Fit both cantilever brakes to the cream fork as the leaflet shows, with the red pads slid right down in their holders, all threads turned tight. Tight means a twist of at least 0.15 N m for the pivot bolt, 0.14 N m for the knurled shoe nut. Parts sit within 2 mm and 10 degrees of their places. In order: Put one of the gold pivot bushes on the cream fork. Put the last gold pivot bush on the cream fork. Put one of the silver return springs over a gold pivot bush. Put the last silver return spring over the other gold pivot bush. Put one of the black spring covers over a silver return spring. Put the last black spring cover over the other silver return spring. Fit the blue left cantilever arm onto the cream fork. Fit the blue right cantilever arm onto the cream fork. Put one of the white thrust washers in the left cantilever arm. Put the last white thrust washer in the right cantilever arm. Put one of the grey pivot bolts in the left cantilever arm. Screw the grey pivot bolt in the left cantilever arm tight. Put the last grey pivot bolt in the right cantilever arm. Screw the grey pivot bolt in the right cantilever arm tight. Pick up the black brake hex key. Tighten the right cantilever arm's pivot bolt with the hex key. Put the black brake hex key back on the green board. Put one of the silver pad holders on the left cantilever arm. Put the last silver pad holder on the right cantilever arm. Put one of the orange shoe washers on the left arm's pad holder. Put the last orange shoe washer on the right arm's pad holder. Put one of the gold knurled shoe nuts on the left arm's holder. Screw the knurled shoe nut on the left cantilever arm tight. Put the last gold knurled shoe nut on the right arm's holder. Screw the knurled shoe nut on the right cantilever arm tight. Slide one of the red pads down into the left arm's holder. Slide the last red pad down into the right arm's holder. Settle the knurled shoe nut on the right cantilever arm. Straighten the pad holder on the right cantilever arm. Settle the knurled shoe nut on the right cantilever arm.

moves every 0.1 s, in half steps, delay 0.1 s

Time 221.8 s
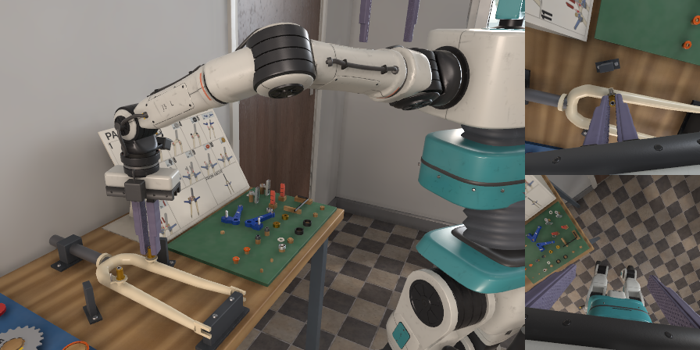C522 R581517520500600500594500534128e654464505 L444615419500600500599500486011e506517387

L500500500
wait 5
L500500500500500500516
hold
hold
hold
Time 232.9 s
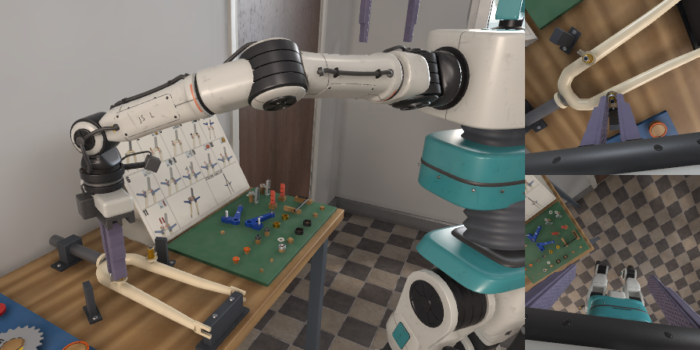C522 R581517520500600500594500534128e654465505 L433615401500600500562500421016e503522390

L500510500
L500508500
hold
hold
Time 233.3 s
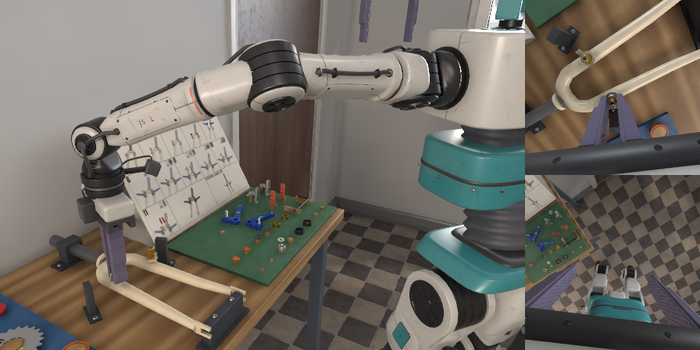C522 R581517520500600500594500534128e654465505 L433617401500600500562500421016e503523390

L500502500500500500511
hold
hold
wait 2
L500488500
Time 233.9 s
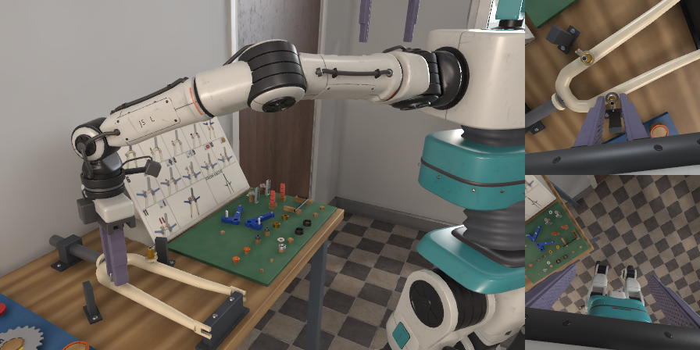C522 R581517520500600500594500534128e654465505 L433617401500600500562500421027e503523390

L500470500
L509460504500498500500
L523462512500496500500
L551474528500494500500
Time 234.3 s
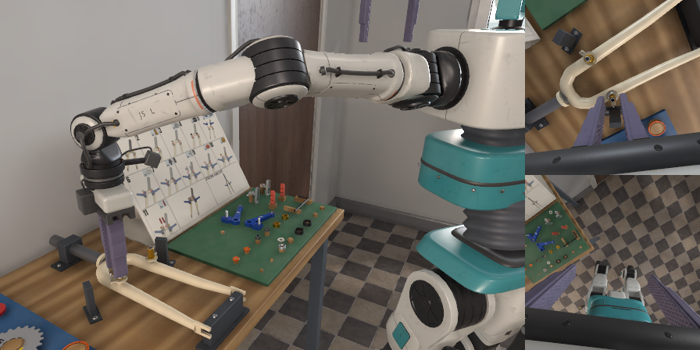C522 R581517520500600500594500534128e654465505 L435611402500600500563500422027e506519387

L582486543500490500500e543468452
L601496555501488498500
L611502562501486498500
L615508563500484497500
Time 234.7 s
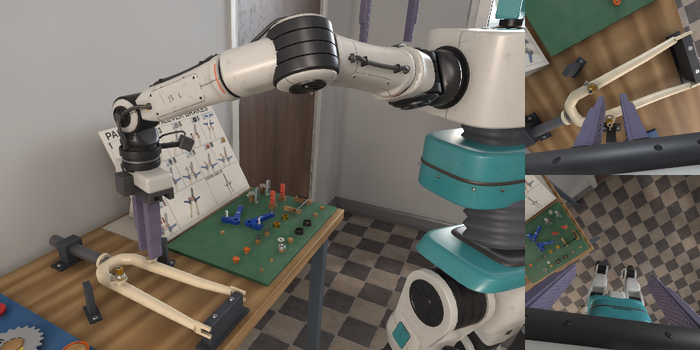C522 R581517520500600500594500534128e654464505 L453608412499600500569500427027e516511377

L614512562501484498500
L614516562501484498500
L614520562501482498500
L614522562501484498500e500494503
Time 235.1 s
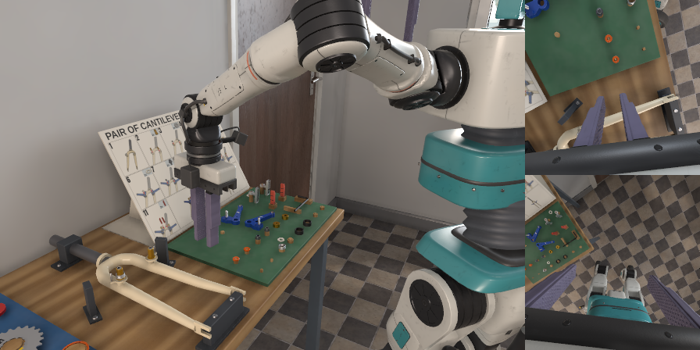C522 R581517520500600500594500534128e654464505 L475610424499600499576501435027e520506375

L612524560502484497500
L608528560502486497500
L601534555500486497500
L580534544500488497500
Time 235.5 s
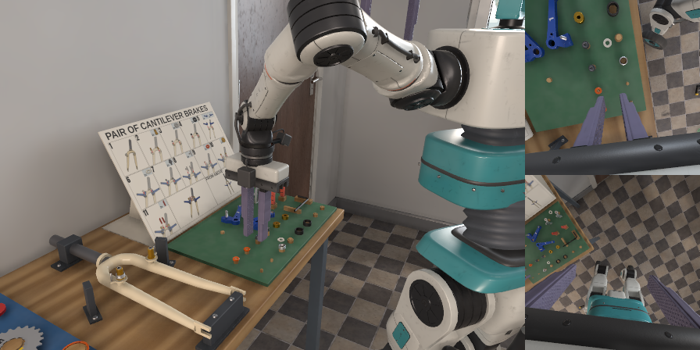C522 R581517520500600500594500534128e654464505 L500616437499600500583501444027e518505378

L551532525501492498500
L526522512501494498500
L509508504
L502502501e501508496
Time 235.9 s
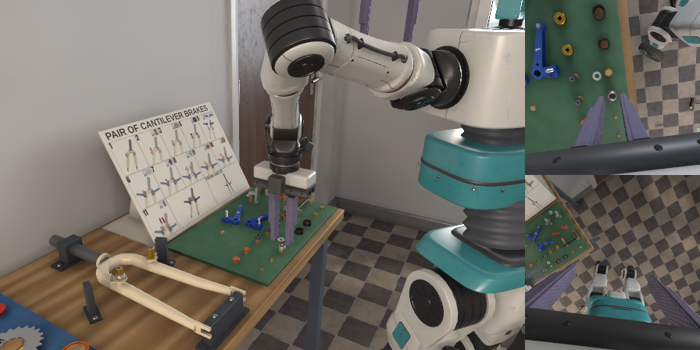C522 R581517520500600500594500534128e654464505 L513622444500600500587500450027e511510384

hold
hold
hold
L500502500
L500506500
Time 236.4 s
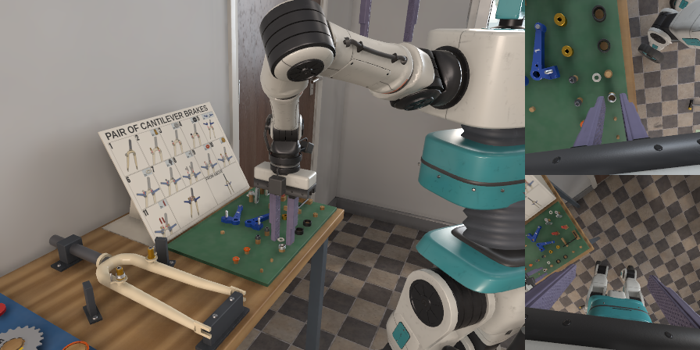C522 R581517520500600500594500534128e654464505 L513623444500600500587500450027e511511383

L500510500
L500510500
L500510503
L500510503
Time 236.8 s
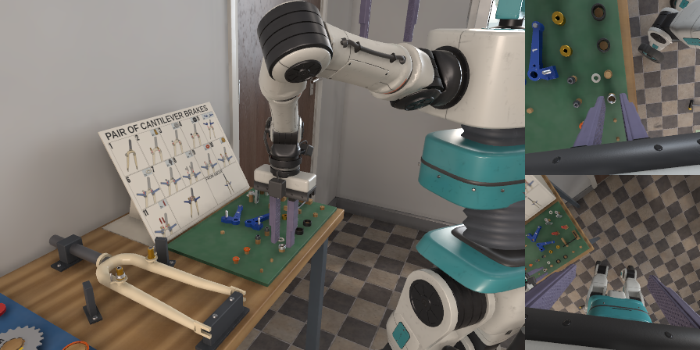C522 R581517520500600500594500534128e654464505 L513624444500600500587500450027e510511384

L500508500
L500508500
L500508500
hold
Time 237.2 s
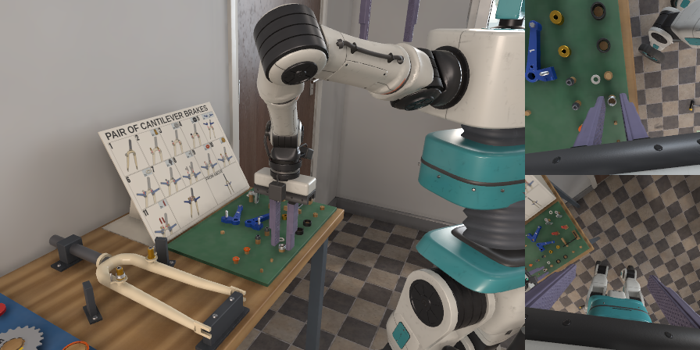C522 R581517520500600500594500534128e654464505 L513627444500600500587500450027e508512385

hold
L500498500500500500473
hold
hold
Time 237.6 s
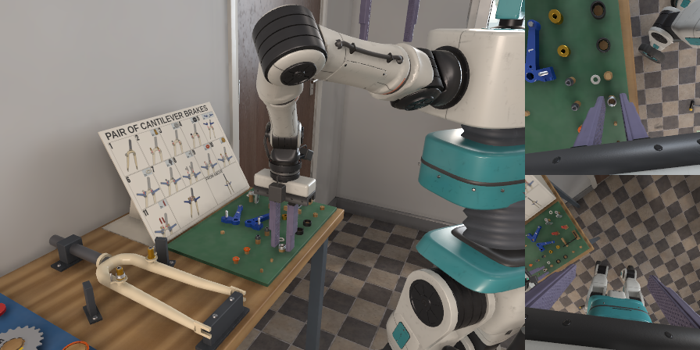C522 R581517520500600500594500534128e654464505 L513627444500600500587500450027e509512385

hold
hold
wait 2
L497492500
L491478498500498500500
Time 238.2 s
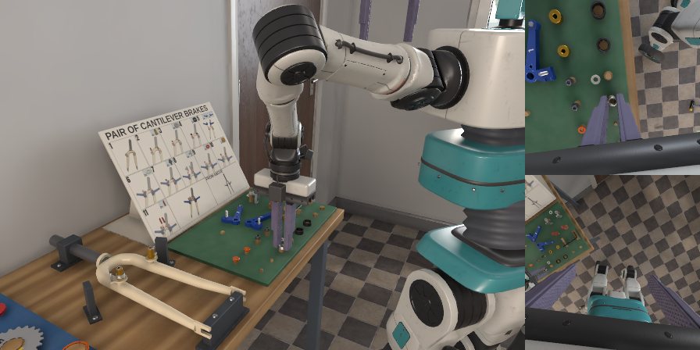C522 R581517520500600500594500534128e654464505 L513627444500600500587500450016e509512385

L467466488500494500500
L434458479500490500500
L407458471500486500500e531484471
L390460464499482502500e524494478
